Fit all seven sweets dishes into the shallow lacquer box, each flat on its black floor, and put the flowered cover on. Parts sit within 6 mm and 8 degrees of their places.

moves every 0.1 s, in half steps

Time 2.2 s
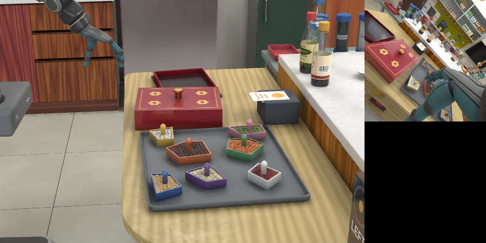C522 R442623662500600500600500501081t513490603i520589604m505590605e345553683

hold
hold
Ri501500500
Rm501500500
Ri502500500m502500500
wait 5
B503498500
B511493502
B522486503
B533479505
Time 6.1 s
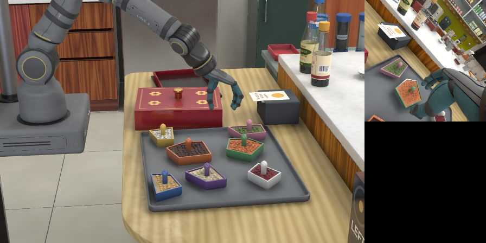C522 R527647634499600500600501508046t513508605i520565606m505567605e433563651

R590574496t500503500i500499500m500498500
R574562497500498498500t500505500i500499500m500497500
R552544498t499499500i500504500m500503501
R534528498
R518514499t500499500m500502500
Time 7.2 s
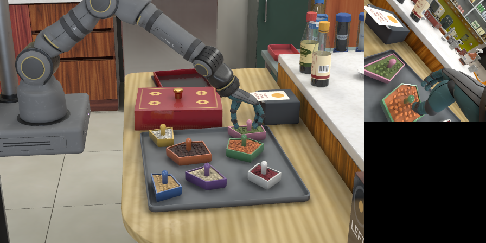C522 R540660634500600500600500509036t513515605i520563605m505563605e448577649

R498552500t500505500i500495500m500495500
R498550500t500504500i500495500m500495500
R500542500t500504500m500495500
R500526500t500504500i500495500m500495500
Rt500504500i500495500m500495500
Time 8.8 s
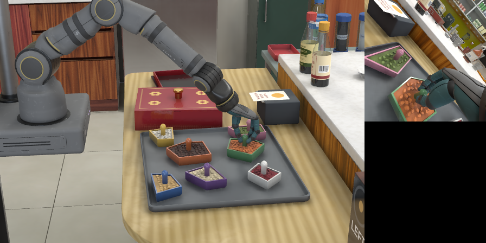C522 R540670634500600500600500509008t513528605i520549605m505548605e451580646

hold
R500492500
R500482500
R500460502
R498432506500498500500i499495498m500496498
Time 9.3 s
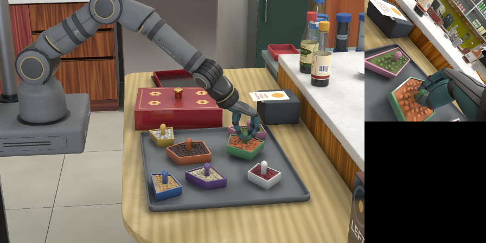C522 R540667634500600500600500509007t513529604i520549606m506548606e450579647

R495410528500494500500t501508498
R489400561500488500500t501509497m499495497
R480416599500484500500t501510497i499494498
R476446627500478500500
R472474643500476500500m500496498
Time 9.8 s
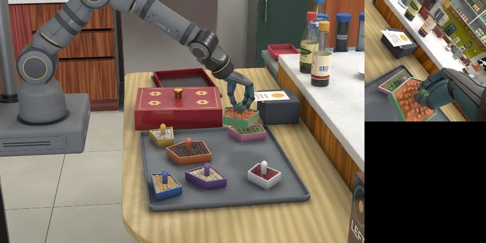C522 R537651650500600500598500519007t513529604i521548605m505547605e443570654

R471492649500474500500e474482549
R471496651500474500500
R469500654500474502500
R471498653502474500500
R471498653502474500500
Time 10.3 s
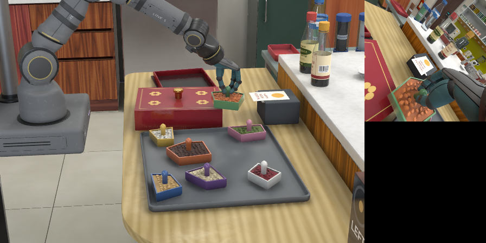C522 R531650682500600500593500537007t513529604i521548605m505547605e438568664

R471498651502474500500
R471498651500474500500
R469498652500474500500
R471496651500474500500
R471498651500474500500
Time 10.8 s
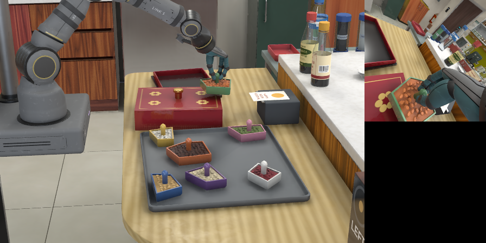C522 R525650714500600500584500554007t513529604i521548605m505547605e437570674

R471498651502474500500
R469498652502474500500
R471496651502474500500e501544566
R471504647500474500500e505554568
R472518639500476500500
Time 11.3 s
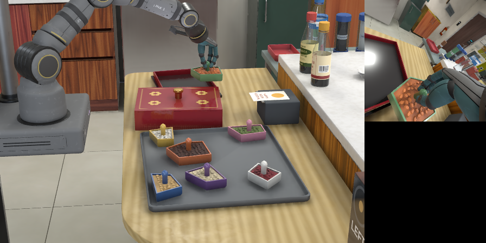C522 R519651746500600500573500568007t513529604i521548605m505547605e437578687

R477536615500480500500
R484552583502486500500
R490554548
R495546522502496500500
R498530508
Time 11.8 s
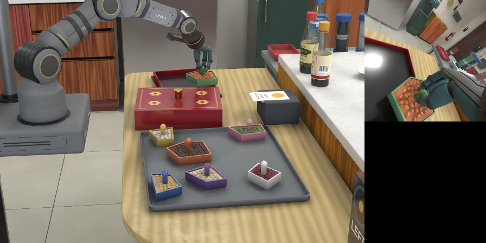C522 R516661760499600500567501574007t513529604i521548605m505547605e440589695

hold
hold
R500498498
hold
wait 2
Rt502510497i498494498m500496499
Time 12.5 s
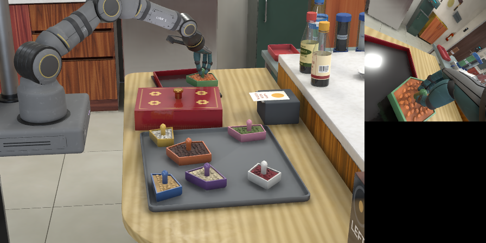C522 R516662760500600500567500574007t513529604i521548605m505547605e440590695

R500496496
hold
hold
R500496498
hold
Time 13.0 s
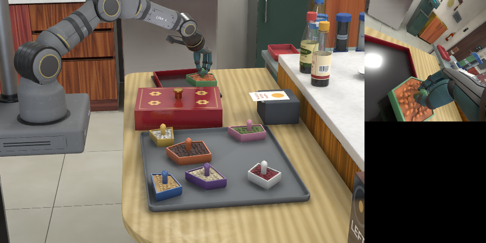C522 R516662760500600500567500574007t514529605i520549605m505547605e440590695

hold
R498498498500498498500
R496498498500494496500
R494500500500490494500
R492500500500486492500
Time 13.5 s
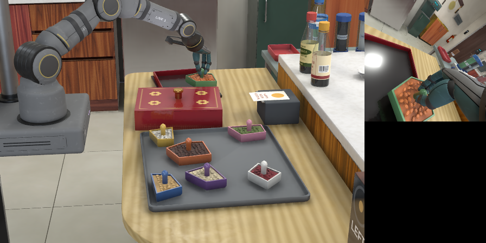C522 R515662760502600500564499576007t514529605i520549605m505547605e440589694

R494502500500488494500
R496506498
R498510498
R500512498
R500512498
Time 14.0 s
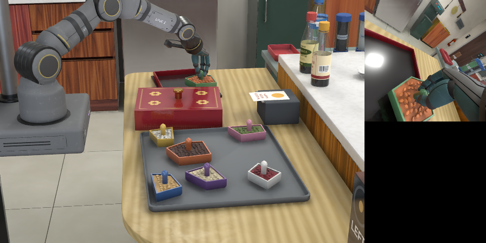C522 R515664760504600500561498579007t514529605i520549605m505547605e441589693

R500512500
R500512500
R500512500
R500512498
R500512498
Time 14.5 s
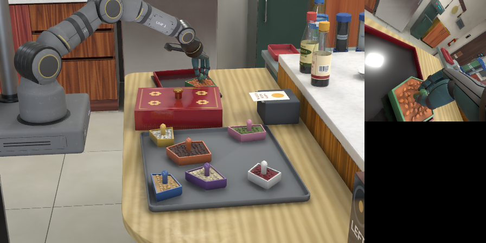C522 R515667760504600500561498579007t514529605i520549605m505547605e442590694

R500508498
R500504498
Rt500510497
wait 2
Rt500505499i499497499m500498499
Rt501500500i500500501m500499500
R500498498t500499500i500501500m500501500
Rt500498500i500502500m500502500
R500496498t500498500i500502499m500503500
R500494498t500497500i500503500m500503500
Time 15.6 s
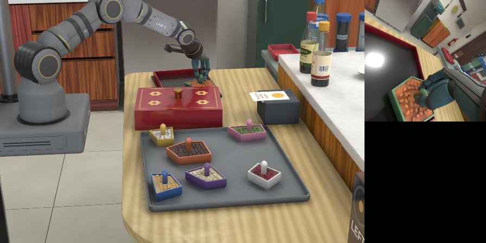C522 R515668760504600500561498579011t514526605i520551606m505549605e442591694

R500484498t500492500i500508500m500512500
R500468498t499488500i500513500m500515500
R500440496t499489500i500512500m500514500
R500416490500504500500
R496410462500522500500
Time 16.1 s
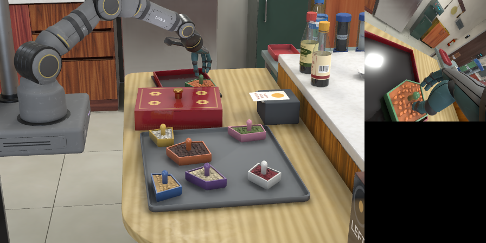C522 R515660760504600500561498579038t513514605i520564606m506565606e440587693

R493424426502544500500
R489452396502562500500
R489474382502570500500
R488490376502574502500
R488496374502574502500
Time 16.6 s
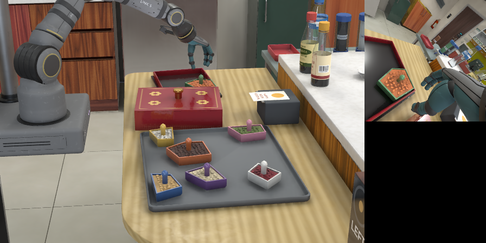C522 R513650741504600500587497550040t513513605i520565606m506566606e426573691

R488498374502574502500e427484525
R488500374502574500500e431496531
R488500376502576500500
R488498374502576500500
R488498374500576500500
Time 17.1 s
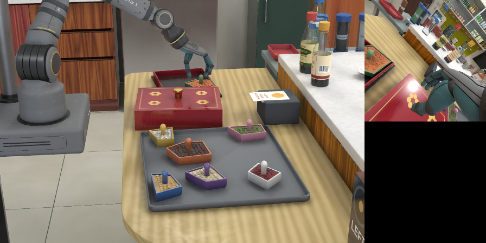C522 R510650716503600501600497499040t513513605i520565606m506566606e413571696

R488498374500576502500
R488500376500576502500
R488500376500576500500
R488500376500574500500
R488498376500574500500
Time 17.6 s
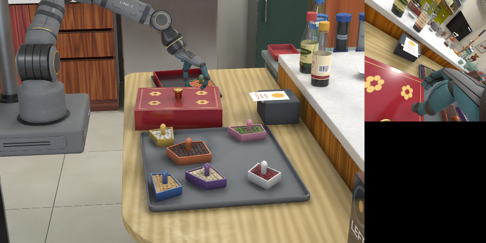C522 R507650691502600500585498447040t513513605i520565606m506566606e409576702

R488498374500574502500
R488500376500574502500
R488500376500574502500
R488500376500574502500
R488500376500574502500
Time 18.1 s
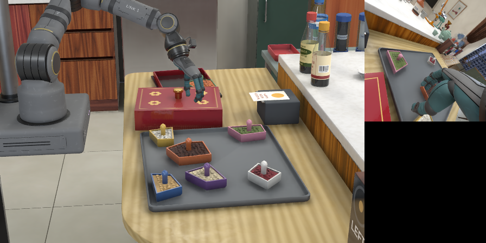C522 R505650665501600500547500411040t513513605i520565606m506566606e416582705

R488500376500574502500e570538495
R488500376500574502500
R486502376500574502500
R487510380500572500500
R489522390500566500500
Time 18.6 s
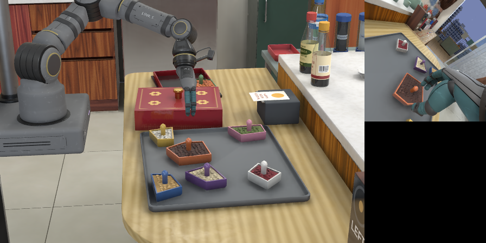C522 R502651640500600500495500400040t513513605i520565606m506566606e432589701

R492544418500550500500
R496560446500532502500
R497560474
R497546488
R500526496
